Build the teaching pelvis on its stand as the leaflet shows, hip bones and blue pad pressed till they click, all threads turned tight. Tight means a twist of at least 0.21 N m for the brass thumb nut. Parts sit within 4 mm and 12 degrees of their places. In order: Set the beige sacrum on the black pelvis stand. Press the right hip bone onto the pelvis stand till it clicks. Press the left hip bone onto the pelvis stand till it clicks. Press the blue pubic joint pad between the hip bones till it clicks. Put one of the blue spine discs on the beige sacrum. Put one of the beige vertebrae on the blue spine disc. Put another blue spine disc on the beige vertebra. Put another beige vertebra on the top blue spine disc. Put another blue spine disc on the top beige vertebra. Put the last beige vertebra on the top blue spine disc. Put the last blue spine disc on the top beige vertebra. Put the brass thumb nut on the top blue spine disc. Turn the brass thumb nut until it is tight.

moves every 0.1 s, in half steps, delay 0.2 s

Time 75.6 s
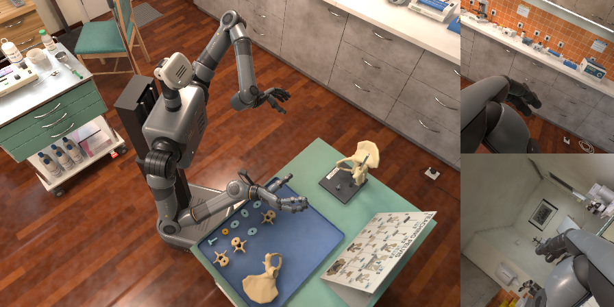C555 R551748384593483533530483406096t517487622i529606623m506607625r482607621e429813379 L551758495584550480477500403072t517498623i528409624m506410625r483409621e495701557

B500500507
hold
hold
hold
R499524493508498509500t500504501i500496501m500496500r500496500
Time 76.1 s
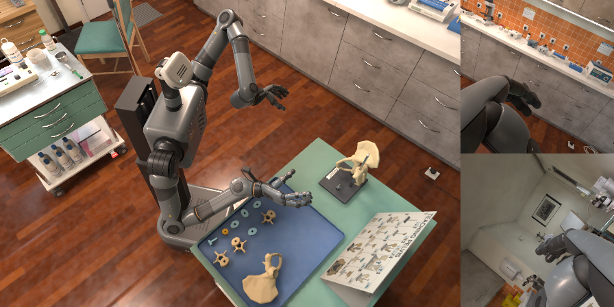C555 R553748387592483536533483407096t517487622i529606623m506607625r482607621e431813379 L550758498585550482479500402072t517498623i528409624m506410625r483409621e493701559

R498548486517498520500t500509502i499491501m500490500r501490500
R497568481523498528500t500504501i500496501m500498500r501494500e469490479
R498584478527496532500t500517503i499491502m500493500r501493500e468484472
R498590476530496535500t500505500i500496500m500496500r500498500e468482472
R497590474529496538500i500497500r500497500e476482471
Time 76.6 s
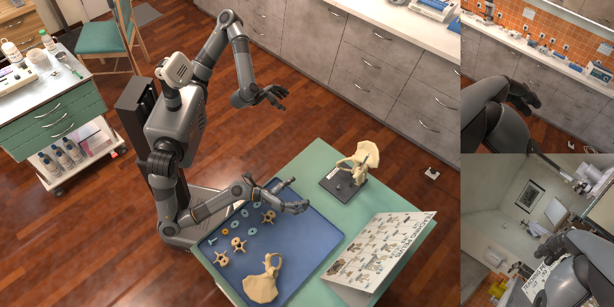C555 R553763383593495536536504407088t517496624i528599625m506601625r483599621e425811375 L550758498585550482479500402072t517498623i528409624m506410625r483409621e493701559

R498590473529496538500i500500499m500497500e480480470
R498590473529496538500t500511501i500495501m500495500e486478468
R493580470529498538500t500499500i500500499m500499500r500499500e490476466
R486564465529502538500e495474463
R476536455528506539500i500503499
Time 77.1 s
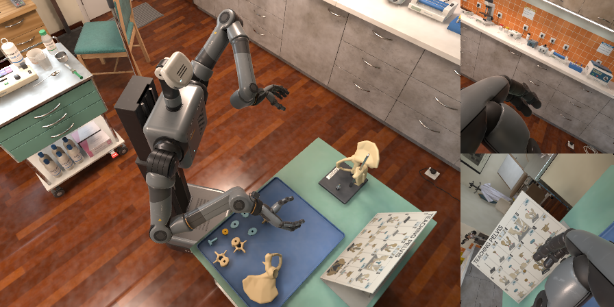C555 R552787376590516541531542415071t517505625i528592626m506593625r483596621e419806368 L551758498585550482479500402072t517498623i528409624m506410625r483409621e493701559

R465512446525510539500
R457500442523512540500
R456496441523512540500e508464462 L498500501
R457492439523512540500
R457492439523512540500
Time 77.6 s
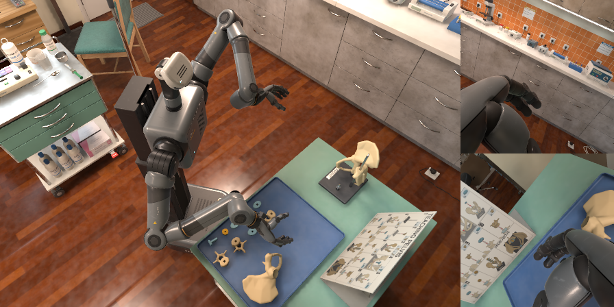C555 R542793361583538540504568427080t517499624i528595625m506595625r483595621e420797358 L550758498585550482479500402072t517498623i528409624m506410625r483409621e493701559

R456494441525514539500
R456496441524516538500
R455500446525518536500
R453508450527520535500e507466474
R453514456527522532500e487450466
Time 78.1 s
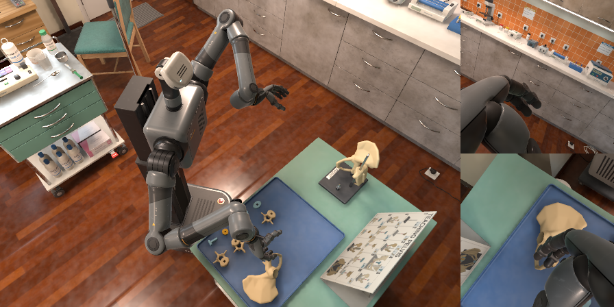C555 R530792346572557540469578446080t517499624i528595625m506595625r483595621e425791351 L550758498585550482479500402072t517498623i528409624m506410625r483409621e493701559

R453518459526524531500e477444467
R451518460526524531500e476442471
R449518461527524532500e477438472
R452520462527526529500e479438475
R456522463527526529500e485438479
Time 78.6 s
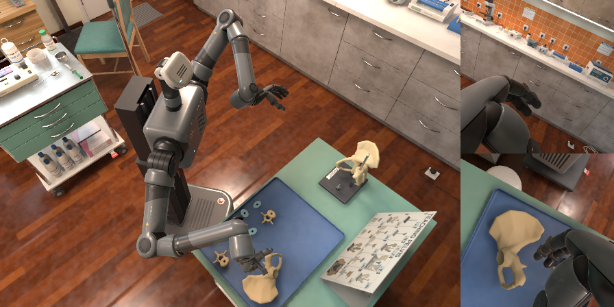C555 R516797335562566541437574477080t517499624i528595625m506595625r483595621e420776343 L550758498585550482479500402072t517498623i528409624m506410625r483409621e493701559

R469528469529526525500e497444481
R484536474531526521500e508454485
R505546481534528516500e522472489
R520554486535530510500e530486493
R525558489533530509500e536498496
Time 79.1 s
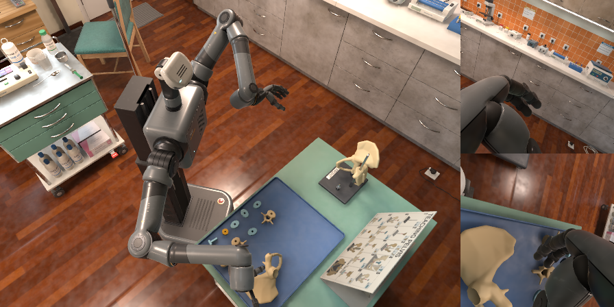C555 R510806327559567546421559515080t517499624i528595625m506595625r483595621e420763339 L550758498585550482479500402072t517498623i528409624m506410625r483409621e493701559

R526558491533530509500e543506498
R526558494533530509500e547512500
R523554494532528507500e542514504
R519542495525524505500
R513528497515516503500
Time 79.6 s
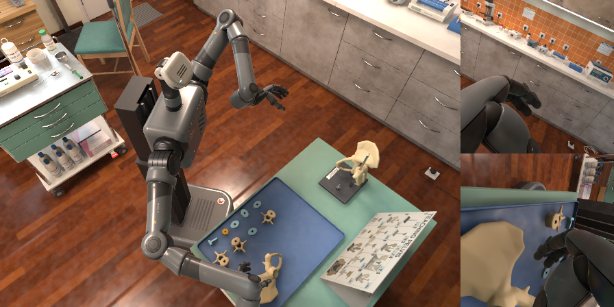C555 R517821324567557548426542553080t517499624i528595625m506595625r483595621e432765338 L550758498585550482479500402072t517498623i528409624m506410625r483409621e493701559

R507514499507508502500
hold
hold
hold
R514506517
R528514534500500497500
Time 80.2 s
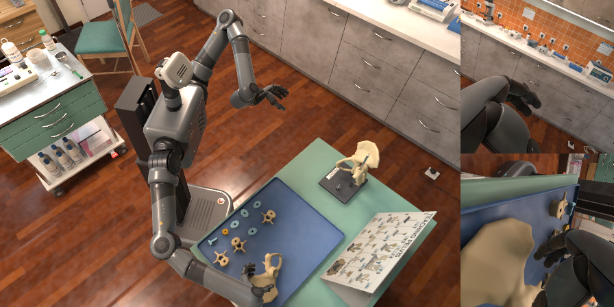C555 R520825324569554547430536562080t517499624i528595625m506595625r483595621e436768339 L550758498585550482479500402072t517498623i528409624m506410625r483409621e493701559

R535520539e510500502
R534520531e518494500
R533520524500502500500e523500502
R527520519e521506503
R515512511
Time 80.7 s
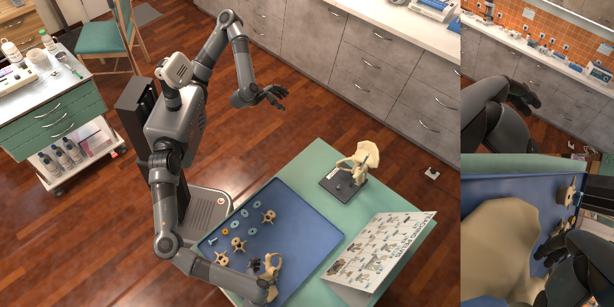C555 R527829332570553547431537562080t517499624i528595625m506595625r483595621e440769340 L550758498585550482479500402072t517498623i528409624m506410625r483409621e493701559

hold
R499498498 L500500500
hold
Rt500502500i500497500m500497500r500497500
R501500502t500504500i499494500m500495500r500495500
